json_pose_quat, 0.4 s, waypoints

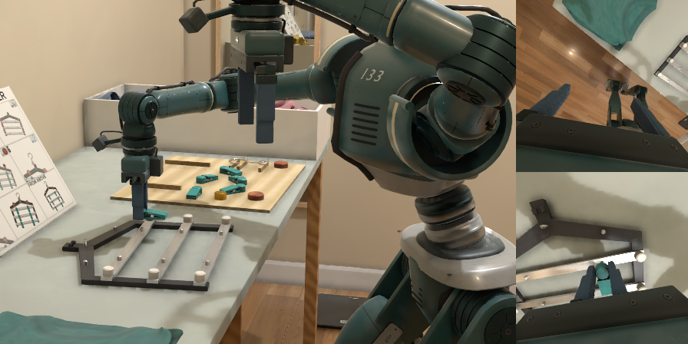R 481 -258 57, 0 0 -100, -28 -96 0, 23. L 371 330 347, 0 0 -100, 0 -100 0, 110. Base. Camera 585 1377 556, -20 -95 -25, -98 20 2
{"right": {"position": [0.481, -0.258, 0.057], "rotation": [0.001, -0.990, 0.144, 0.000], "gripper": 0.023}, "left": {"position": [0.371, 0.330, 0.347], "rotation": [0.000, 1.000, 0.000, 0.000], "gripper": 0.110}, "base": [0.000, 0.000, 0.000]}

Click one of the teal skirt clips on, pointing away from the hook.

{"right": {"position": [0.480, -0.258, 0.038], "gripper": 0.014}, "left": {"position": [0.371, 0.330, 0.346]}}
